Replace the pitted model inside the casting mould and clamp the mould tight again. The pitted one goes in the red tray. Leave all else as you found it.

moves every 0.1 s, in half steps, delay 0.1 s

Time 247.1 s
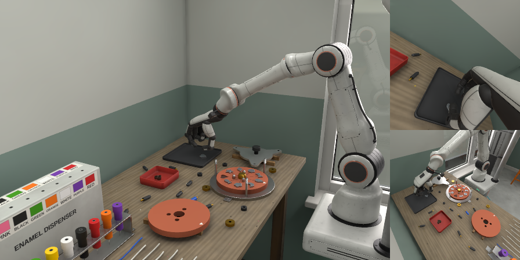C518 R504646623495600503426494567015t525541655i524592657m509562605r486557594l470555585e608540544

R500500500502530499500
R500500500502534499500
R500500500502538499500
R499500498502542499500
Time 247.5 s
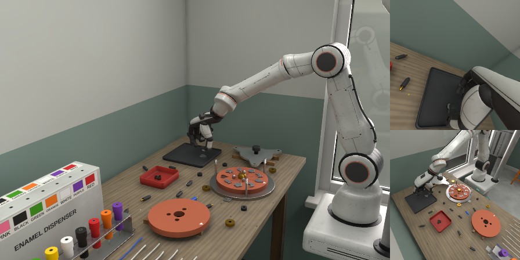C518 R504646623496600504446494584015t525541655i524592657m509562605r486557594l470555585e606541543

R497500499502550499500
R497502499503558498500
R497502499502566496500
R497502499501566497500
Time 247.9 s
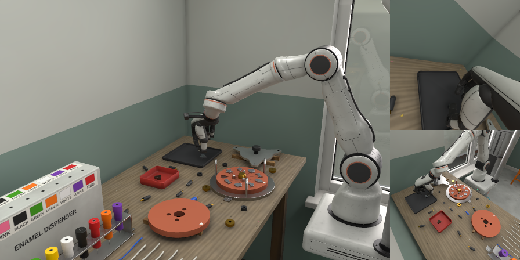C518 R504647623498600506479494598015t525541655i524592657m509562605r486557594l470555585e601542543

R497504499501566497500
R499504498501566497500
R498504497501566497500
R496504498499568498500
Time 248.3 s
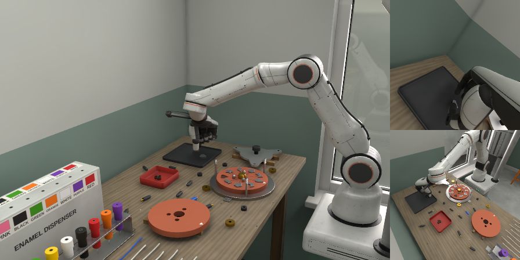C518 R503647623501600506534494594015t525541655i524592657m509562605r486557594l470555585e585552546

R497506499498566497500
R497506499498566497500
R497506499499566498500
R499508498499564498500
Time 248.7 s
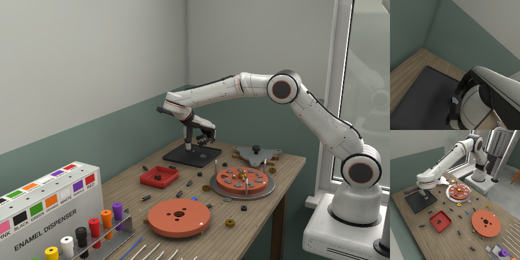C518 R502648623504600505575494566015t525541655i524592657m509562605r486557594l470555585e571567552

R501506497497544499500
R501506497
R502500499497504499500
hold
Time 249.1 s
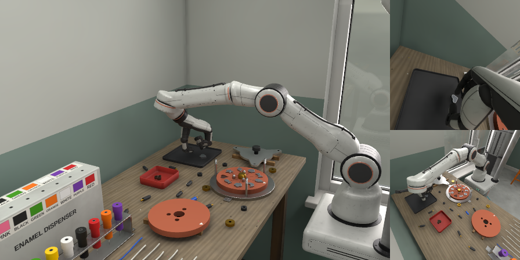C518 R502649623505600503587494549015t525541655i524592657m509562605r486557594l470555585e565576556

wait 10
R503498501
hold
hold
hold
R522514499500498500500
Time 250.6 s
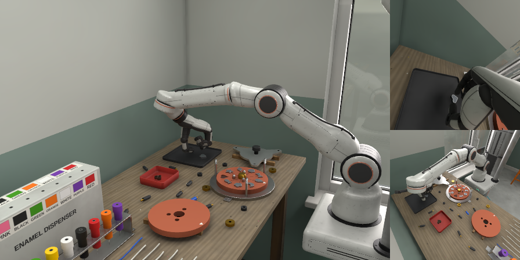C518 R502649623505600503587494549015t525541655i524592657m509562605r486557594l470555585e565576556

R538530498
R532536500
R516536500
R506524499
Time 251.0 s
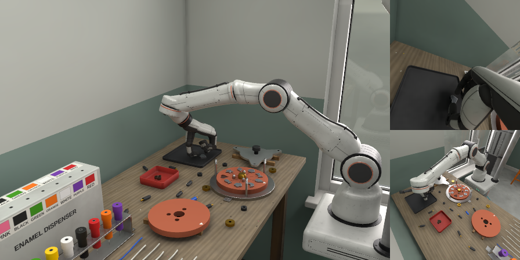C518 R507655623505600503586494550015t525541655i524592657m509562605r486557594l470555585e569571556

hold
hold
R503498501t499500501
R503494501
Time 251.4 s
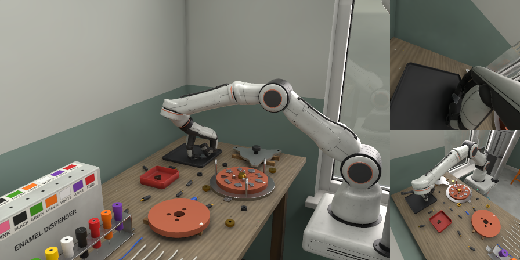C518 R507657623505600503586494550015t525541654i524592657m509562605r486557594l470555585e569571556

R503494501
hold
R502496499
hold
Rt500503500i500497500
Rt501505500i501495500
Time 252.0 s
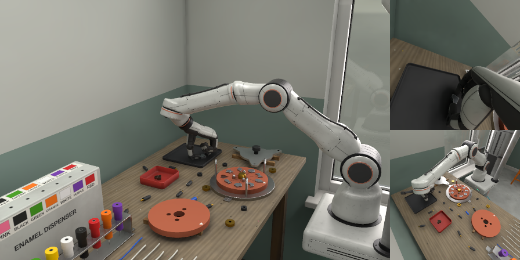C518 R508656623505600503586494550015t524541655i524592657m509562605r486557594l470555585e569571556

Ri501495500
Rt500503500i501494500
Rt500500498i500497498
Rt500506497i501492496m500500496r500501497l501501497
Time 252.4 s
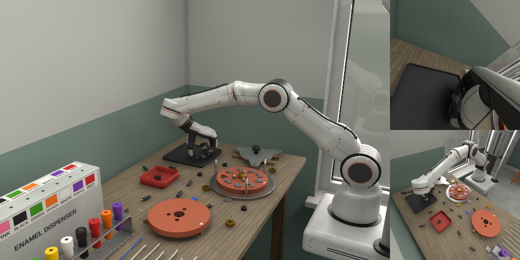C518 R508656623505600503586494550009t524545655i525587658m509562605r486557594l470555585e569571556

Rt501512494i502488493m500499495r500500496l501501496
Rr500500496
Rt502515494i503487494m500500495r500500496l501501496
Rm500500495r500500496
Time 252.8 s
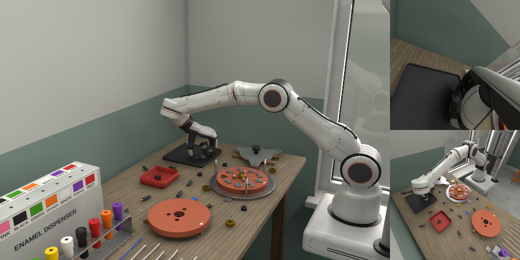C518 R508656623505600503586494550008t524545654i525586656m509561601r486557590l470556581e569571556

Ri503486494r500500496l501501497
Rm500500496r499501496l500501497
Rm500500496r499501496l500500497
Ri501486493m500500496r499501496l500501497
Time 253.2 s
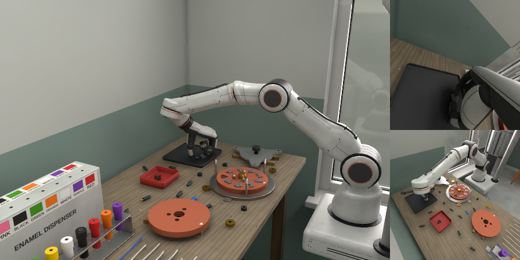C518 R508656623505600503586494550007t525545655i527586656m509562595r486558585l470558577e569571556

Rm500501496r500501496l500501497
hold
R502498499
Rt502515493m500501499r500502499l500501499
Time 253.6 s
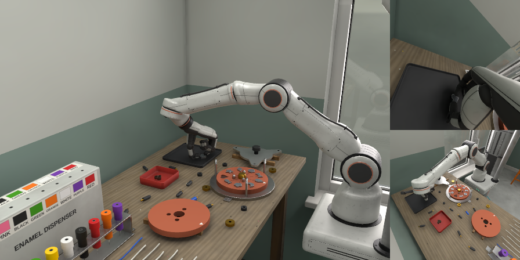C518 R507656623505600503586494550008t525545655i525586656m509563590r486559581l469559573e569571556

hold
hold
Rr499502499
R503496501
